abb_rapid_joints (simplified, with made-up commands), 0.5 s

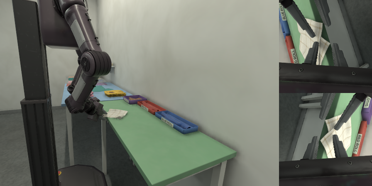R joints 21 30 -122 84 56 -21 -45, 247 -15 7, 64 51 -57, 45 35 82, 31. L joints 24 31 -128 84 59 -22 -42, 247 37 5, 64 -50 -58, -46 35 -82, 30. Torso joints 871. Base. Camera 74 -933 365, 41 89 -21, 91 -42 3
T_ROB_R: MoveAbsJ [20.6,29.8,-122.4,83.9,56.3,-20.9,-45.0], v10, fine, tool0;
T_ROB_R: g_MoveTo 31.2;
T_ROB_L: MoveAbsJ [24.0,30.7,-128.2,84.2,59.1,-22.1,-41.5], v10, fine, tool0;
T_ROB_L: g_MoveTo 29.9;
Set_torso [870.7];
Set_base [0.0,0.0,0.0];

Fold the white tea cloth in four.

T_ROB_R: MoveAbsJ [20.6,29.6,-122.3,83.6,56.0,-20.9,-44.8], v10, fine, tool0;
T_ROB_L: MoveAbsJ [23.9,30.8,-127.5,84.2,58.4,-21.9,-41.6], v10, fine, tool0;
